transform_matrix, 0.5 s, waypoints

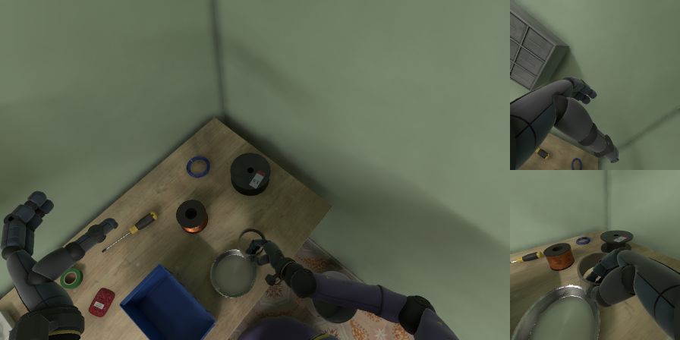R 458 134 98, 4 70 -71, 100 -6 1, 0, tips 17 32 105, 26 47 106, 7 47 106. L 408 380 674, 91 -37 -19, -37 -93 6, 83, tips 17 11 104, 26 -92 107, 7 -92 107. Camera 270 166 1049, 45 -6 -89, -7 -100 3
right matrix: 0.036 0.998 0.045 0.458 0.710 -0.057 0.702 0.134 0.704 0.006 -0.711 0.098; gripper: 0.000; thumb: 0.017 0.032 0.105; index: 0.026 0.047 0.106; middle: 0.007 0.047 0.106
left matrix: 0.199 -0.366 0.909 0.408 -0.017 -0.929 -0.370 0.380 0.980 0.058 -0.191 0.674; gripper: 0.083; thumb: 0.017 0.011 0.104; index: 0.026 -0.092 0.107; middle: 0.007 -0.092 0.107

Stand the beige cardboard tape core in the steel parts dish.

right matrix: -0.090 0.992 -0.091 0.384 0.702 0.128 0.700 0.187 0.706 -0.001 -0.708 0.088; thumb: 0.018 0.040 0.103; index: 0.026 0.042 0.103; middle: 0.007 0.045 0.104
left matrix: 0.199 -0.366 0.909 0.408 -0.018 -0.929 -0.370 0.381 0.980 0.057 -0.191 0.674
